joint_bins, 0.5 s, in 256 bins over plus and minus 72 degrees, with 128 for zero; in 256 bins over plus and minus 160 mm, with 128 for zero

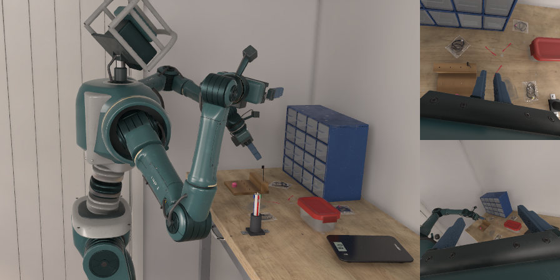R joints 24 56 52 118 -62 88 2, 319 -362 1401, 67 74 -7, 73 -67 -15, 110. L joints 105 51 -118 109 -118 48 59, 556 214 1048, 58 -13 -80, -22 -98 0, 16. Torso joints 486. Base. Camera -115 -1514 1576, 26 93 -25, 96 -26 3

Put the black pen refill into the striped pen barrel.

128 128 128 128 128 128 128 255 121 125 127 113 123 128 138 38 128 128 128 128
